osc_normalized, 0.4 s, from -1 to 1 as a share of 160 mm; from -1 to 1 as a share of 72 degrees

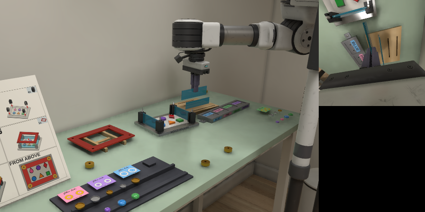R 641 -18 109, 0 -1 -100, 99 -15 0, 3. Base. Camera -189 1127 499, 63 -71 -32, -74 -67 3

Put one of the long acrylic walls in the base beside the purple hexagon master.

[0.145, 0.582, 0.060, 0.009, -0.001, -0.004, 1.00, 0.000, 0.000, 0.000]
